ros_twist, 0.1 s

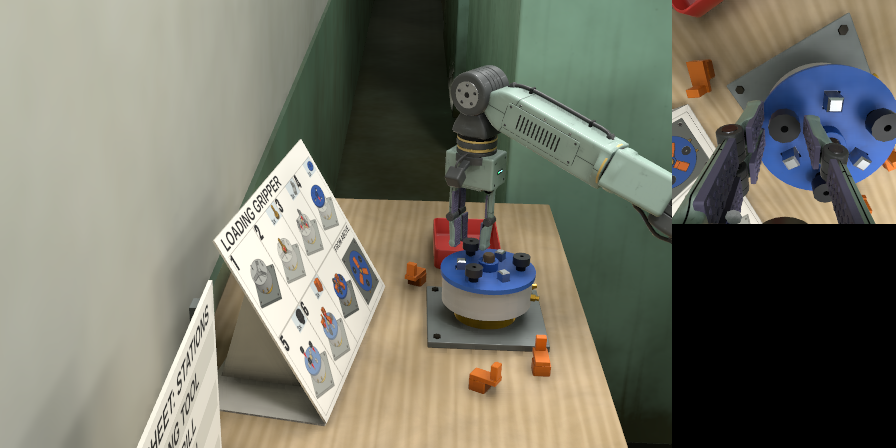R 633 244 993, 0 0 -100, -98 20 0, 34. Base. Camera 291 1678 1656, 34 -85 -40, -93 -38 0

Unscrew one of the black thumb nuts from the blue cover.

twist: {linear: {x: -0.005, y: 0.001, z: -0.003}, angular: {x: 0.02, y: 0.08, z: -2.12}}
gripper: {position: 0.034}
cmd_vel: {linear: {x: 0.000, y: 0.000}, angular: {z: 0.00}}
